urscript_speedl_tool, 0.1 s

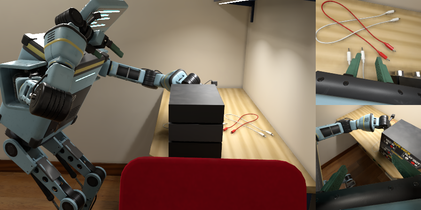R -193 164 1124, 51 63 58, 81 -12 -58, 110. L 289 491 1314, 64 76 -13, -20 0 -98, 36. Base. Camera 551, 0 32 95, 100 1 0

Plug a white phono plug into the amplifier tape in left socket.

speedl(in_tool([0.000, 0.000, 0.000, 0.00, 0.00, 0.00]), a=5) # right
rq_move(0) # right
speedl(in_tool([-0.006, -0.009, 0.024, 0.00, 0.00, 0.00]), a=5) # left
rq_move(172) # left
set_base([0.000, 0.000, 0.00])
